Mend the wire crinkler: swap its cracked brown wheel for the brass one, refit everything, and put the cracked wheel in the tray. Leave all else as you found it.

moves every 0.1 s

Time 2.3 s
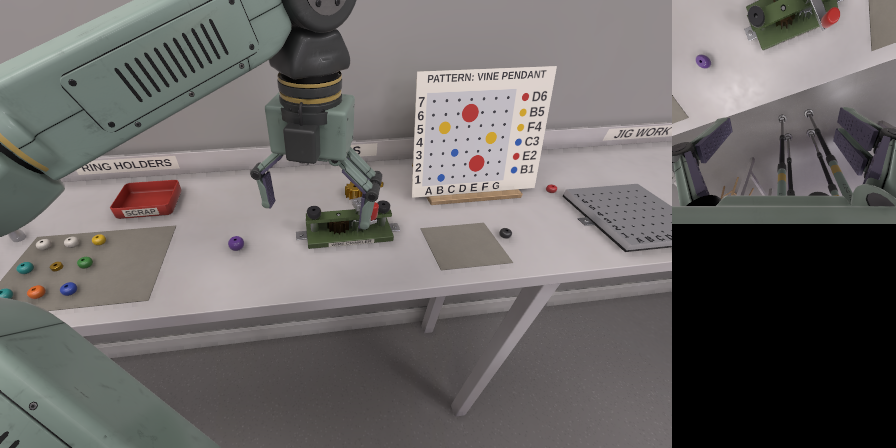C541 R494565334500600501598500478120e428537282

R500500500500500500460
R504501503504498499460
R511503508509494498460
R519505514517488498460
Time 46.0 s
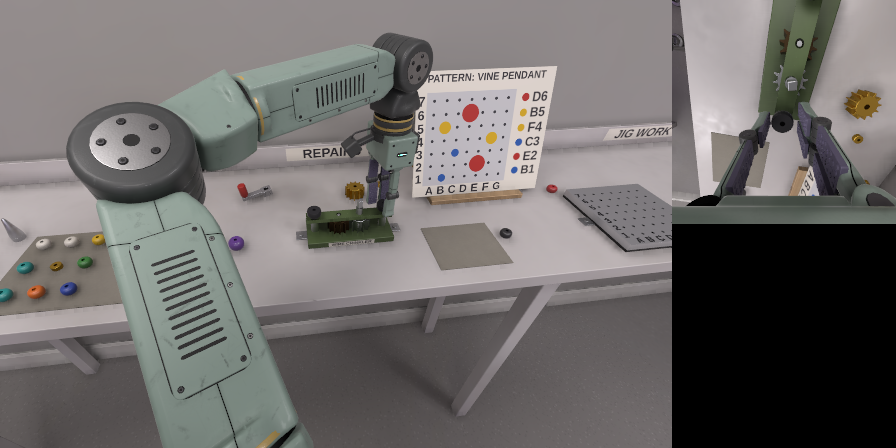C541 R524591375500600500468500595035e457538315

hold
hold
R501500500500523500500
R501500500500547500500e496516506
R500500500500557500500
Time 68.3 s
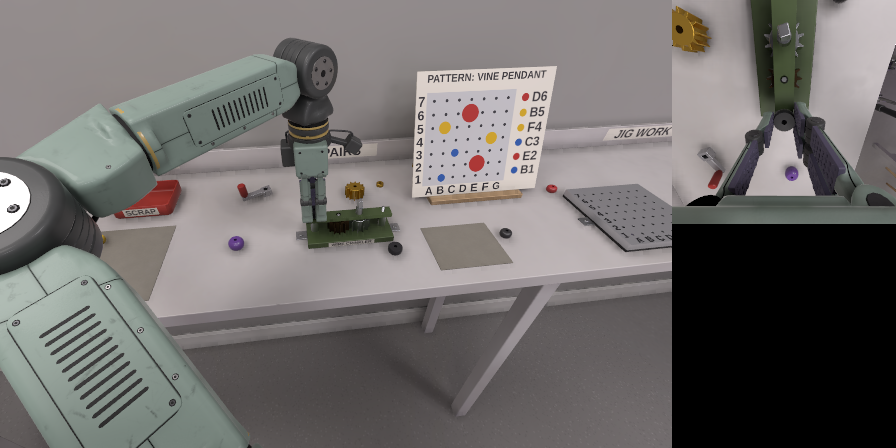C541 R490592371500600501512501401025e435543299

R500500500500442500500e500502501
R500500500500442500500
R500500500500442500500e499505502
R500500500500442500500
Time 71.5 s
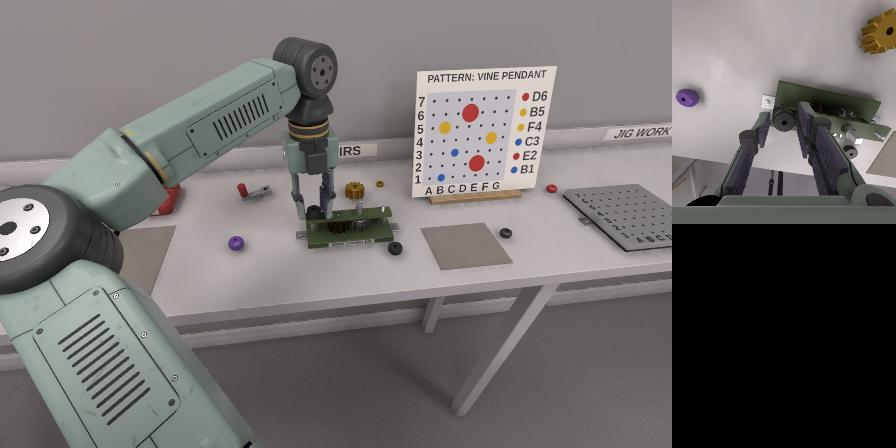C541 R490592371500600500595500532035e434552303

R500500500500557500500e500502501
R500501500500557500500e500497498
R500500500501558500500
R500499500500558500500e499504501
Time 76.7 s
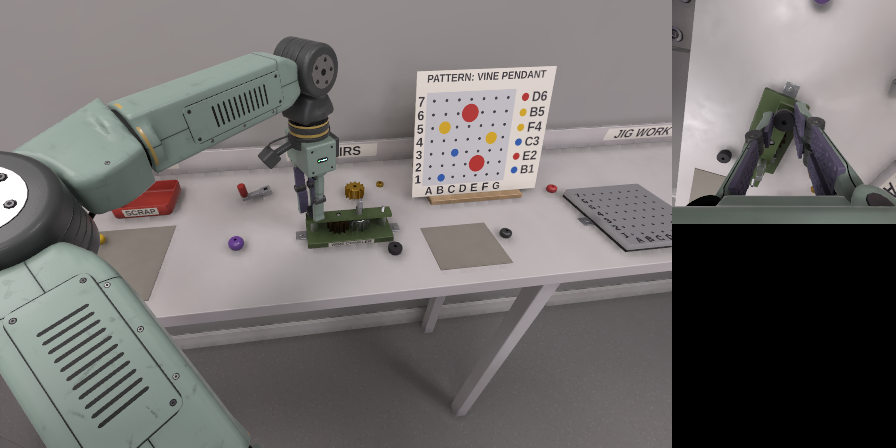C541 R490592371500600500450500586025e436541299

R499500500
hold
hold
hold
hold
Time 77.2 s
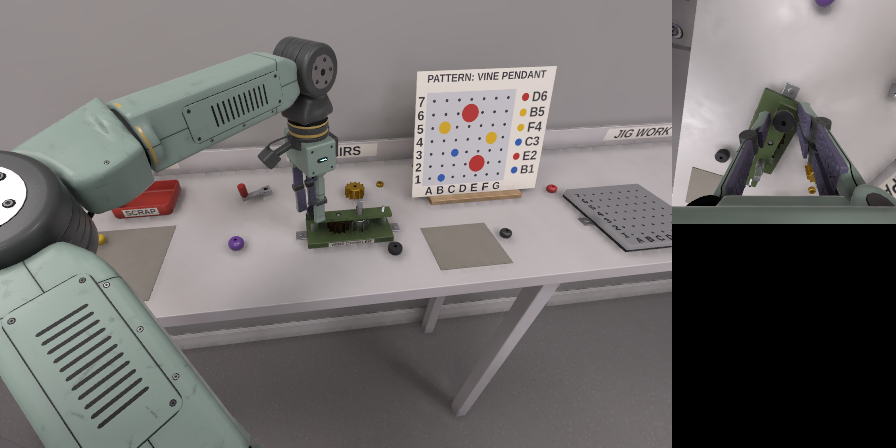C541 R490592371500600500447500585035e436541299

R500500500500522500500
R500500500500543500500
R500500500500553500500e496519508
R500500500500554500500
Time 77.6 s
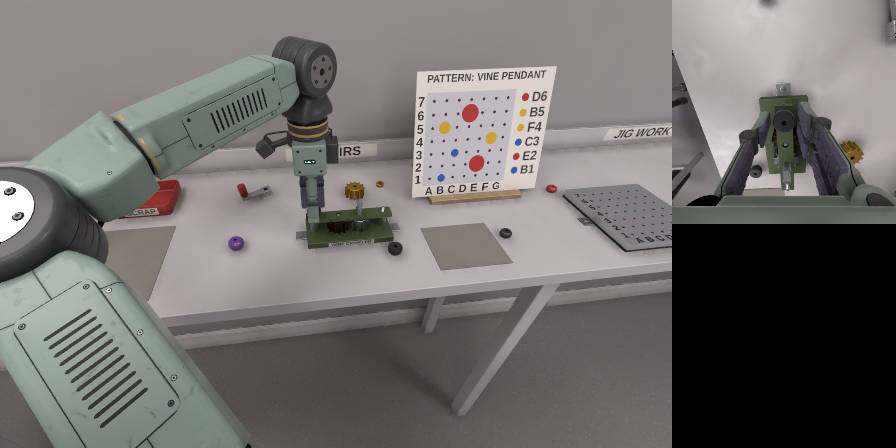C541 R490592371500600500504500600035e435546300

R500501500500555500500
R500500500500553501500
R501500500500553501500
R501500500500553500500e500505502
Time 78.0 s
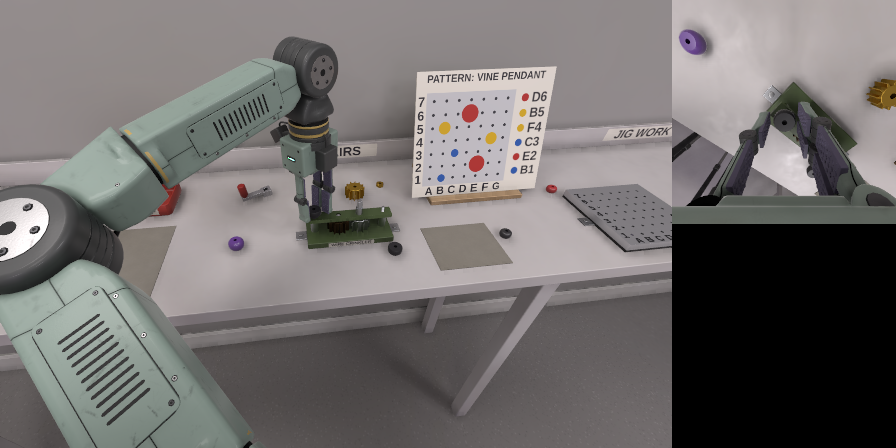C541 R490592371500600500572500569035e434552303

R500500500500554500500e500500500
R499500500500554500500
R500500500500554500500e500500500
R500501500500553500500e500497498
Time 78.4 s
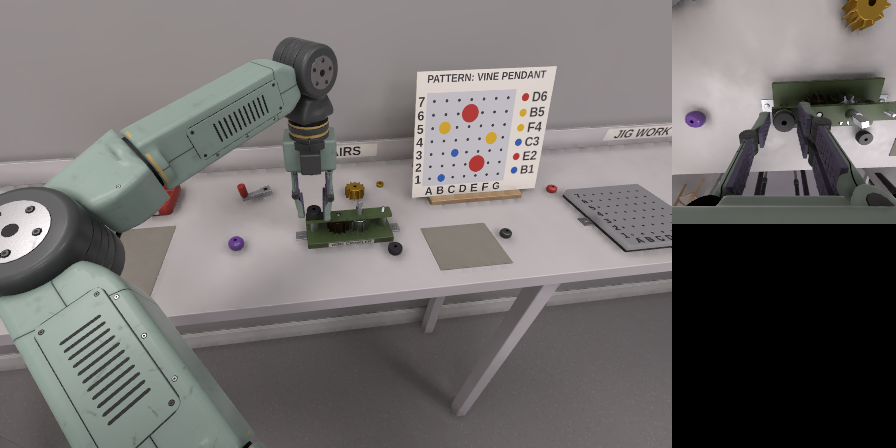C541 R490592371500600500600500507035e434552303

R500499500500553500500
R500500500500554500500e500501500
R500500501500553500500e500497499
R500500500500554500500
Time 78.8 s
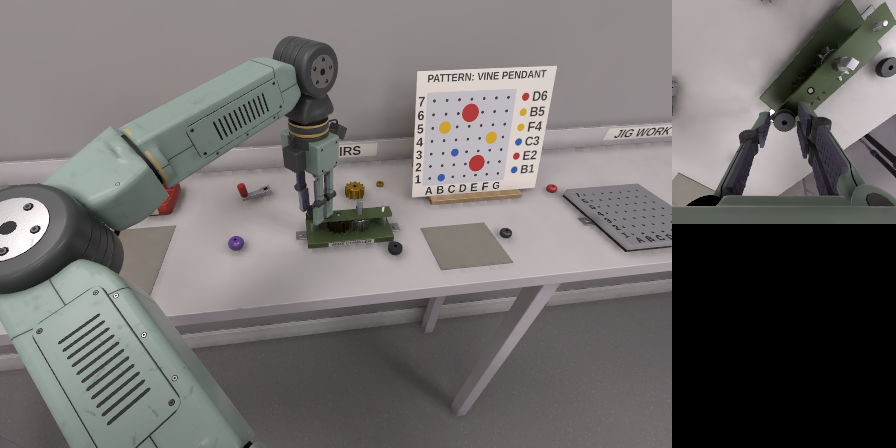C541 R490591371500600500570500429035e434552303

R500500500500553500500e500500500
R500501500500554500500e500497498
R500499500500554500500
R500499500500554500500e500500500
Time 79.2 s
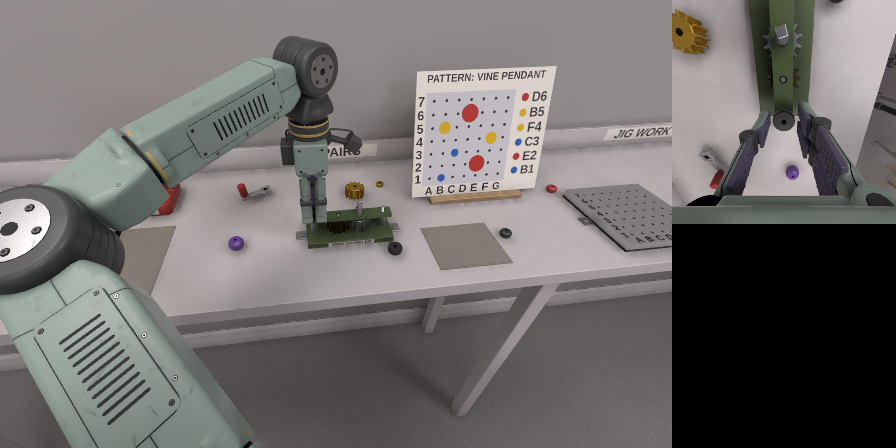C541 R490591371500600500500500400035e434552303

R500501500500554500500e500498499
R500500500500554500500
R500500500500554500500e500500500
R500500500500553500500e500496498
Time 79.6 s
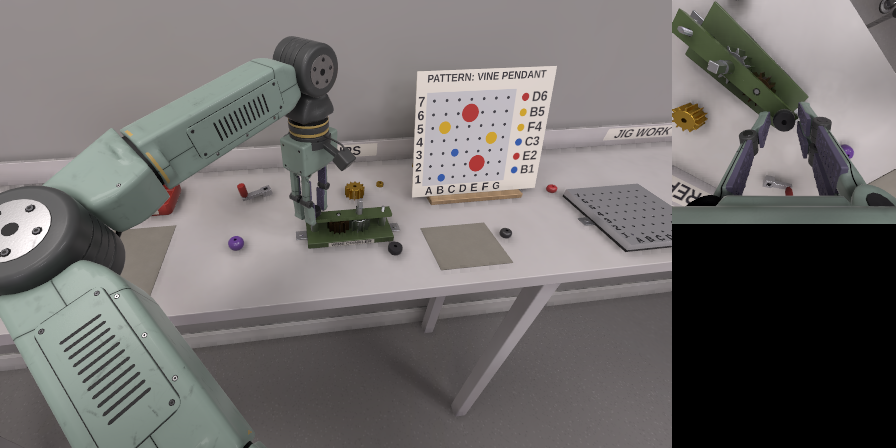C541 R490592371500600500431500428035e434552303

R500500499500553500500
R500500500500551500500e499504501
R500501501500532500500
hold
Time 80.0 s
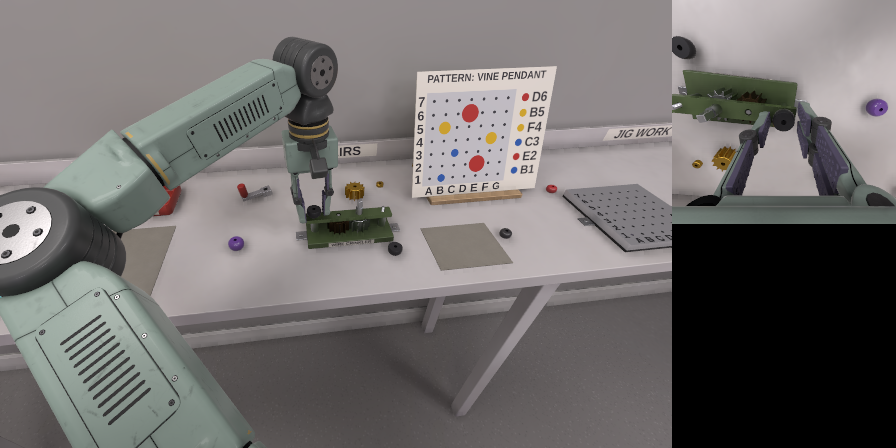C541 R490592371500600500402500478035e434553303

hold
R500500500500500500465
hold
hold
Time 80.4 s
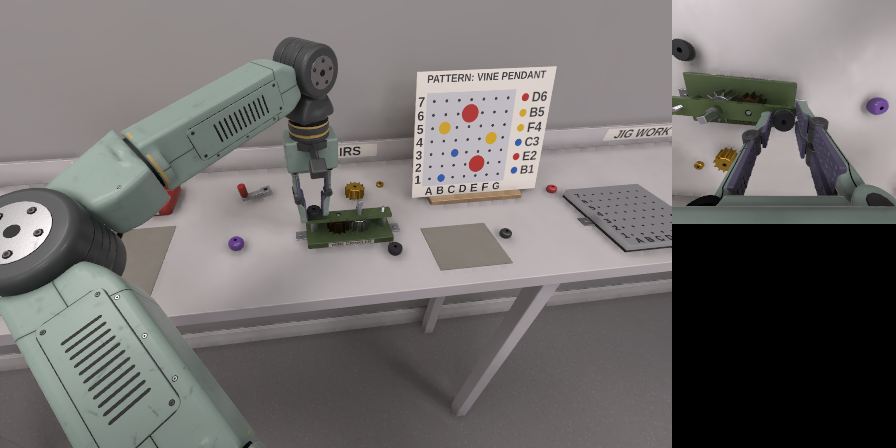C541 R490592371500600500402500478026e434553303

hold
hold
hold
hold
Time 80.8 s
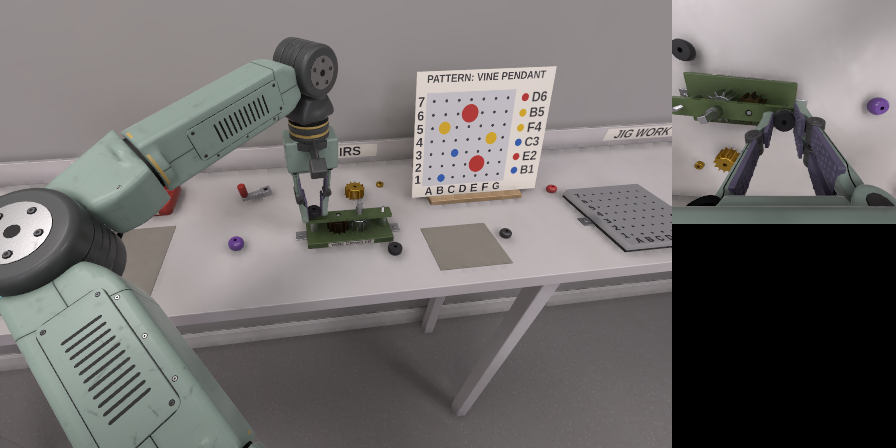C541 R490592371500600500402500478025e434553303

hold
R499500500500496500500
R499500500500476500500
R499500500500455500500
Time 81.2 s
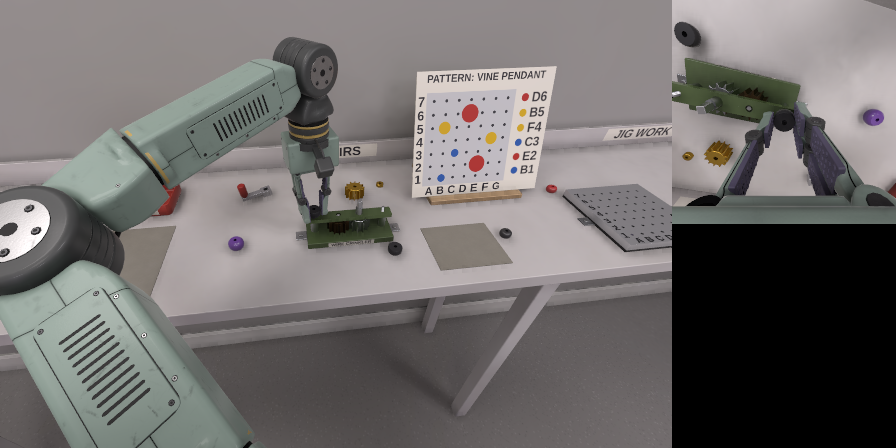C541 R490592371500600500410500457025e434552303

R499500499500444500500e502482493
R499500499500442500500
R499500499500441500500
R499500500500442500500
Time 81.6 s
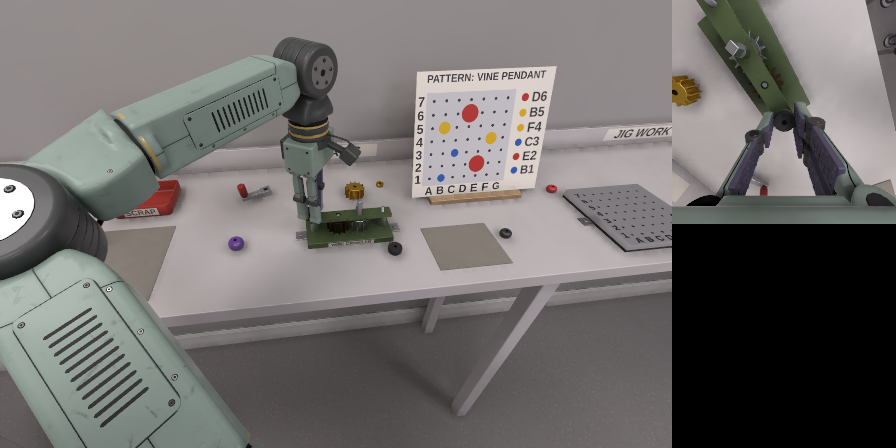C541 R490592371500600501470501405025e435545300

R500500500500442500500e502494498
R500500500500441500500
R500500500500442500500e499503501
R500500500500441500500
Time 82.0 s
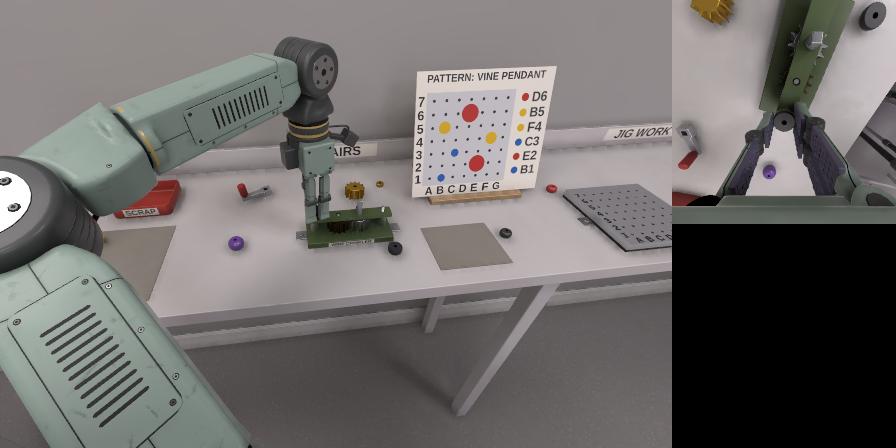C541 R490592371500600500542500409025e436543300

R500500500500442500500e499502500
R500500500500442500500e499502500
R500500500500442500500e500500499
R500500500500442500500e500500500
